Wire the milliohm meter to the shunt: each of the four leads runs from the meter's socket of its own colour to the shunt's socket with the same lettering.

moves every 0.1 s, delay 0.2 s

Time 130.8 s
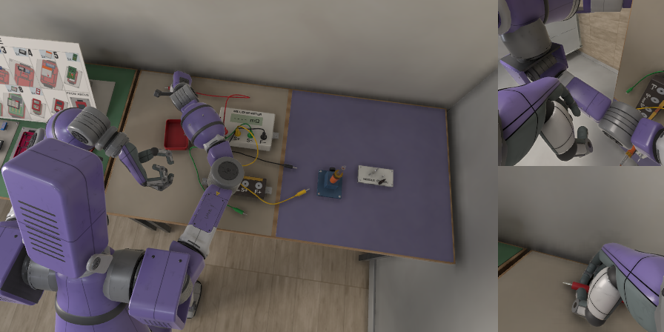C571 R429764423456589512516494599000t518535605i519557607m506544573r490540565e482723326 L452698324594532514499462592010t518471607i518435608m507457574r490460566e355719346

R500499498498500500500t500505498m500500497r500500497
R500494498i501493498m500500497
R500489499i501494498m500500497r500500497
R500481500t500502499i500497499m500500497
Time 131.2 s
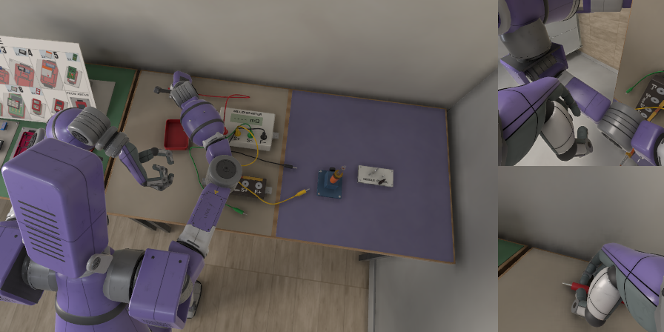C571 R429764422456589507516500599000t518535605i519556608m506544569r490540561e481722327 L452699324594532514499462592010t518471607i518435608m507457574r490460566e355719346

R500477500m500500497r500501498
R500479500m500501498
R500486500m500501500r500502499
R500492501
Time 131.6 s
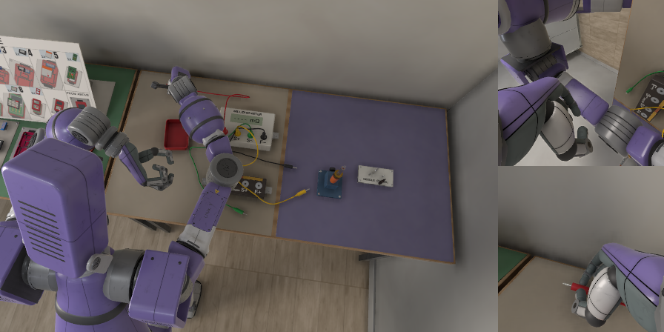C571 R428756422456589508516500599000t518535606i518556608m507544565r490541559e482719327 L452698324594532514499462592010t518471607i518435608m507457574r490460566e355719346

R500497500
hold
hold
hold
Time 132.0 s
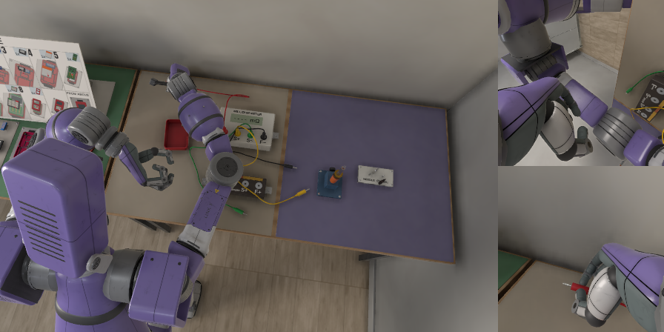C571 R428753422456589507516500599001t518535606i518556608m507545565r490542558e482717327 L452698324594532514499462592010t518471607i518435608m507457574r490460566e355719346

R503498496501499498500i501496498r500499501
R507494491503497496500t500506497i501494496
R513490484505494493500t501507497i502493496m500500499r499500499
R517488479507492490500t501508496i502492496m500500498
R520486475508490489500r500501498e533490482
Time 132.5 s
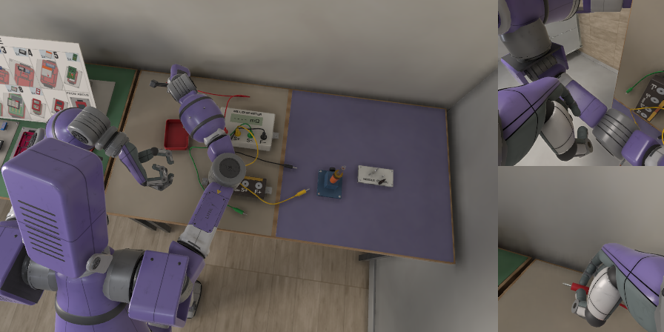C571 R430752420458590508514497599001t518535606i519556608m507545566r490542559e484717326 L452698324594532514499462592010t518471607i518435608m507457574r490460566e355719346

R522484472508489488500t501509495i501491495m500500498
R522484472508490488500t501511495i501489494r500501499
R522485472509490487500t501513494i501488493
R522484472509489487500t501514492i501486491
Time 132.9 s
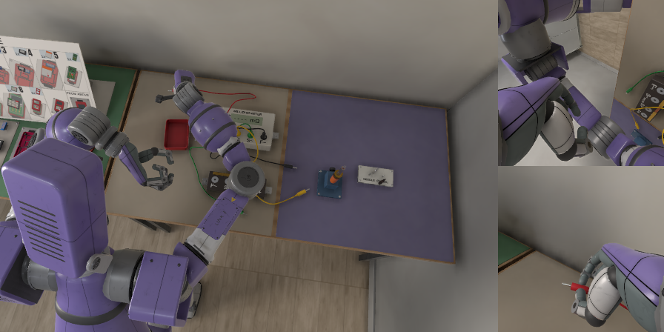C571 R439746410471595515499484599001t518535606i520556608m507545564r490543557e498713319 L452698324594532514499462592010t518471607i518435608m507457574r490460566e355719346

R522484472508489488500t502516491i501485490
R522484472508490488500t503517489i502483488
R522485472509490488500i503484489
R521485472508489488500
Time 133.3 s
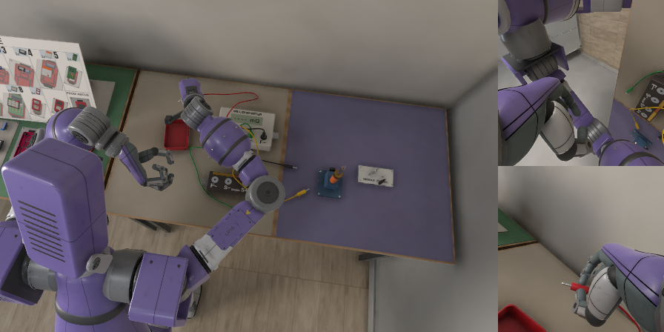C571 R449739398486596525480473594000t518535606i520555609m507545563r490543556e511710308 L452698324594532514499462592010t518471607i518435608m507457574r490460566e355719346

R522485472508489487500e521490467
R522485472508490487500e520489465
R522487472509490488500
R522490472508490488500
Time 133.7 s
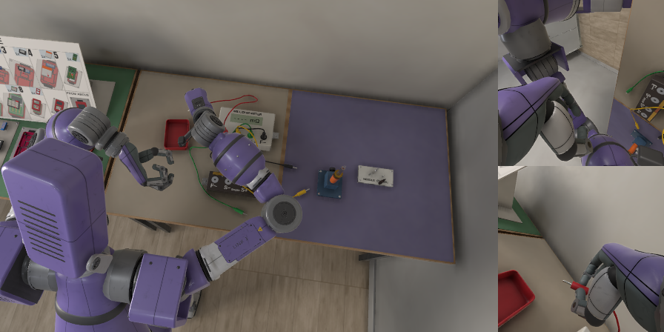C571 R459733387499593537461466585000t519535606i519555608m507545563r490543556e520707295 L452698324594532514499462592010t518471607i518435608m507457574r490460566e355719346

R523493472508490488500
R523497472509489488500t501516491i503486491
R522502472508489488500t501516490i503485490
R523506472508490487500t501515491i503486491
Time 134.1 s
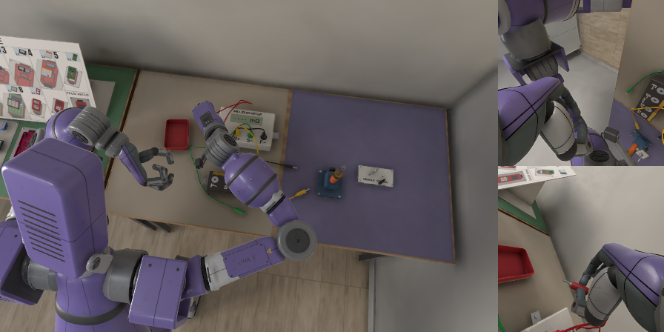C571 R469728375510586550442464573000t519535606i519555608m507545563r490543556e528705278 L452698324594532514499462592010t518471607i518435608m507457574r490460566e355719346

R523508472509490488500t500511494i502490494r500500499
R523510472509490488500t500508496i501492496
R523511472508490488500
R523512472508489487500
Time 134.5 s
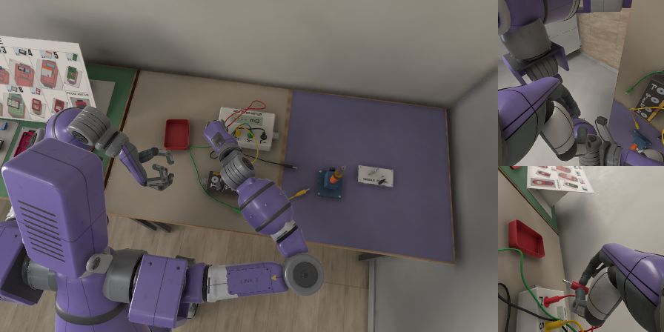C571 R479729363516576563425468558000t519535606i519555608m507545563r490543556e531706258 L452698324594532514499462592010t518471607i518435608m507457574r490460566e355719346

R523512472509489487500
R523511474509490488500e491501459
R523510475508491488500e489510465
R523510474508490487500e487520465 Le501500500
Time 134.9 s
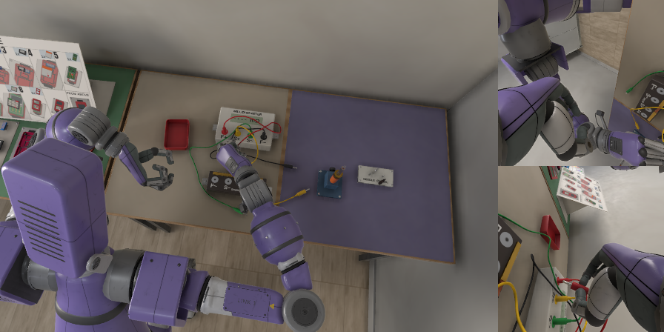C571 R491734350518562576411477540000t518535606i518555609m507545563r490543555e528705234 L452698324594532514499462592010t518471607i518435608m507457574r490460566e355719346

R523511473508489487500
R522511474509489488500t501509495i502492495
R520512476508490489500t501511494i502490494
R516514481507492491500
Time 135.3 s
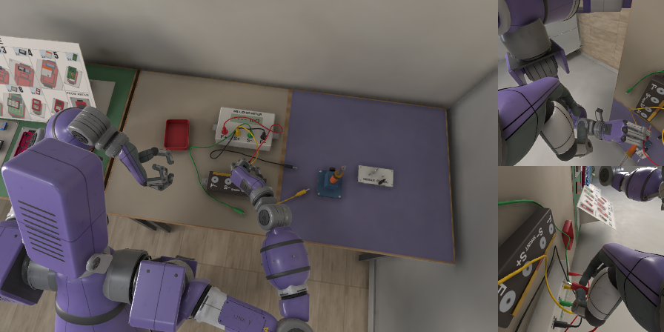C571 R501738339517549586404490525000t518535606i518555609m507545563r490543555e522715219 L452698324594532514499462592010t518471607i518435608m507457574r490460566e355719346

R513516485505495493500t500508495i501492495
R507514492502497495500
R502510497
R501506500
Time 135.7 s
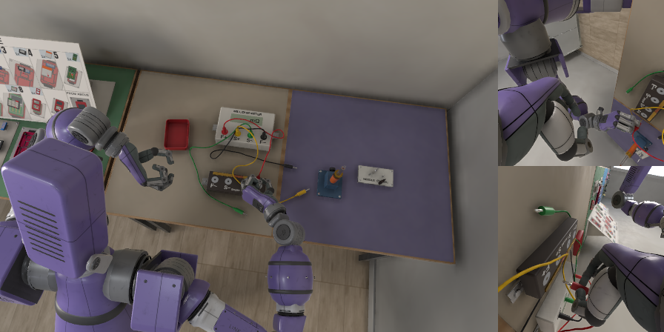C571 R507743332513539591401498515000t518535606i518555609m507545563r490543555e517722214 L452698324594532514499462592010t518471607i518435608m507457574r490460566e355719346

hold
hold
hold
hold
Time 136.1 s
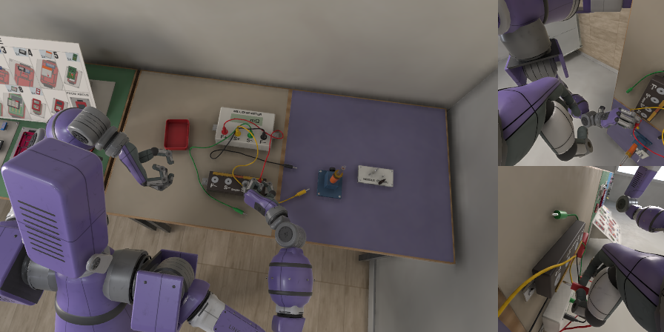C571 R507746331513539591401500513000t518535606i519555609m507545563r490543555e517723213 L452698324594532514499462592010t518471607i518435608m507457574r490460566e355719346

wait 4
R499502500503500499500
R498504499505500498500
R499503499
R500503499
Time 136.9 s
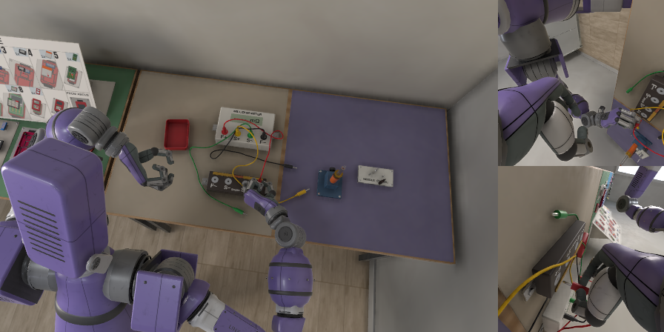C571 R507746332513537592401501513000t518535606i519555609m507545563r490543555e516723213 L452698324594532514499462592010t518471607i518435608m507457574r490460566e355719346

R500503500
R500503500
R500504500
R500504500
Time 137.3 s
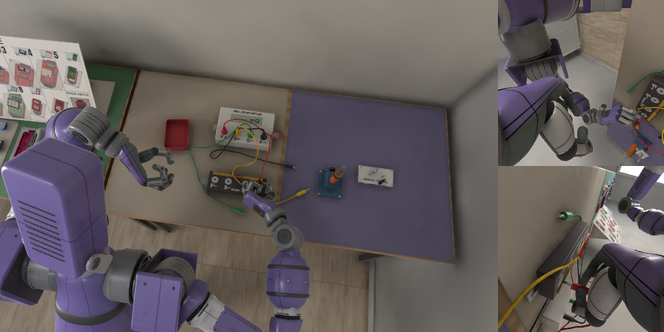C571 R507747331513535593401501514000t518535606i519555609m507545563r490543555e515725212 L452698324594532514499462592010t518471607i518435608m507457574r490460566e355719346

R500504500
R500505500
hold
hold
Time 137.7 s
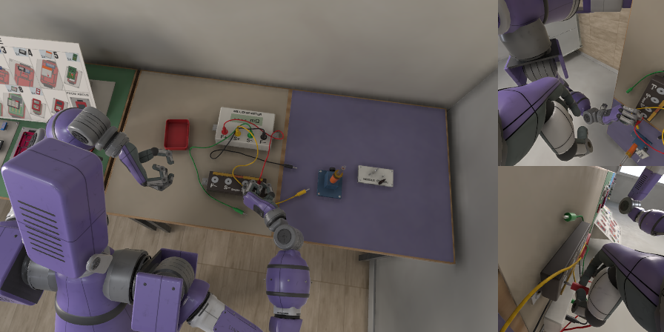C571 R507749331513534593401502514000t518535606i519555609m507545563r490543555e515726212 L452698324594532514499462592010t518471607i518435608m507457574r490460566e355719346

Rt501508496
hold
R500501500t501509496
R500503500i502491495
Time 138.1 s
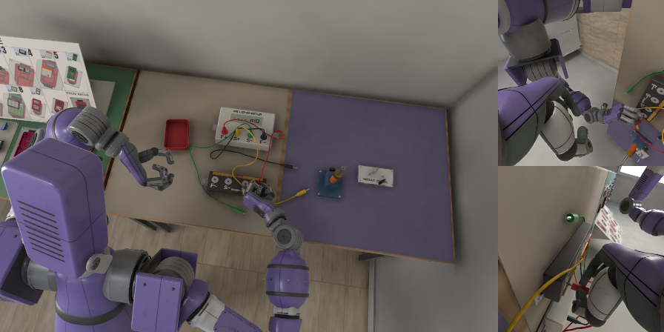C571 R507750331513535593401501514000t518535606i519555609m507545563r490543555e515726212 L452698324594532514499462592010t518471607i518435608m507457574r490460566e355719346

R500505499
R500506499
R500507499t502510495i502490494
R501508499t502512493i502488492
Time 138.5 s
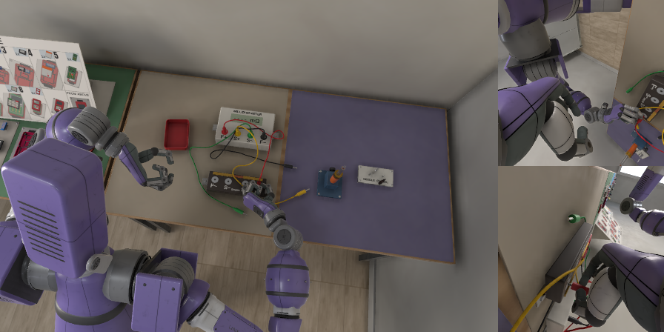C571 R507751331513535593401501514000t518535606i519555609m507545563r490543555e515726212 L452698324594532514499462592010t518471607i518435608m507457574r490460566e355719346

R501508499t503514492i502486491
Rt503516491i502483489
Rt503518490i503482488
Rt504520488i505480486
